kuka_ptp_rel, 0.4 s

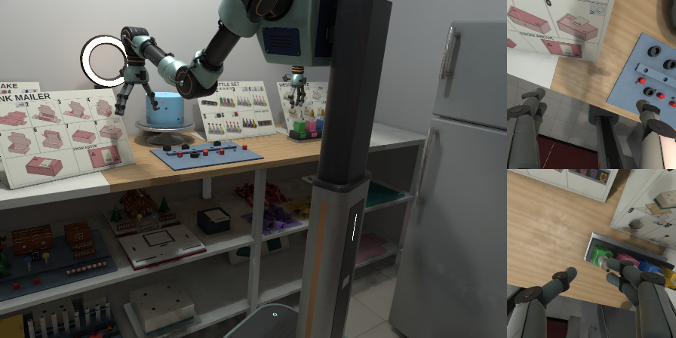R joints 6 61 81 57 -91 80, 428 -603 188, 0 -6 -100, 3 -100 6, 42, tips 0 -30 146, 12 29 147, -12 29 147. L joints 38 -6 78 -5 -115 91, 589 196 220, 0 0 -100, 0 -100 0, 126, tips 0 75 145, 12 -74 147, -12 -74 147. Torso joints 891. Base. Camera -520 997 466, 56 -76 -32, -79 -61 6

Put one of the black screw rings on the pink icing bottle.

R: PTP_REL {A1 7.12, A2 -15.60, A3 4.58, A4 -15.05, A5 -9.06, A6 -18.34}
R: GRIP(42.9)
L: PTP_REL {A1 -0.12, A2 -0.07, A3 0.27, A4 -0.09, A5 -0.12, A6 -0.02}
